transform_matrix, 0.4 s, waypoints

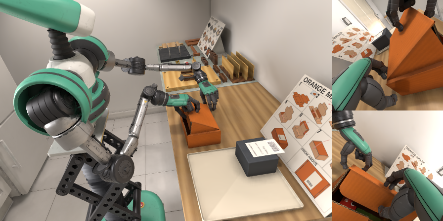R 444 62 995, 44 -2 -90, 90 -4 44, 45, tips 13 15 124, 24 75 125, 6 76 125, -10 41 60, -21 40 55. L 556 171 936, 7 -24 -97, -26 93 -25, 44, tips 15 -17 124, 24 -77 126, 6 -76 126, -10 -40 67, -22 -39 60. Base. Camera 321 -757 1549, 1 84 -54, 99 -9 -12
right matrix: 0.041 0.898 0.438 0.444 0.999 -0.038 -0.017 0.062 0.001 0.439 -0.899 0.995; gripper: 0.045; thumb: 0.013 0.015 0.124; index: 0.024 0.075 0.125; middle: 0.006 0.076 0.125; ring: -0.010 0.041 0.060; little: -0.021 0.040 0.055
left matrix: -0.963 -0.259 0.066 0.556 -0.268 0.933 -0.242 0.171 0.001 -0.251 -0.968 0.936; gripper: 0.044; thumb: 0.015 -0.017 0.124; index: 0.024 -0.077 0.126; middle: 0.006 -0.076 0.126; ring: -0.010 -0.040 0.067; little: -0.022 -0.039 0.060
base: 0.000 0.000 0.000

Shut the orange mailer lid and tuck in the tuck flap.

right matrix: 0.041 0.944 0.327 0.446 0.999 -0.038 -0.015 0.063 -0.002 0.328 -0.945 0.986; gripper: 0.032; thumb: 0.015 0.021 0.124; index: 0.024 0.074 0.125; middle: 0.006 0.074 0.125; ring: -0.010 0.041 0.059; little: -0.021 0.041 0.054
left matrix: -0.965 -0.254 0.064 0.555 -0.262 0.934 -0.242 0.169 0.001 -0.251 -0.968 0.935; gripper: 0.045; index: 0.025 -0.078 0.125; ring: -0.010 -0.040 0.066; little: -0.021 -0.039 0.060
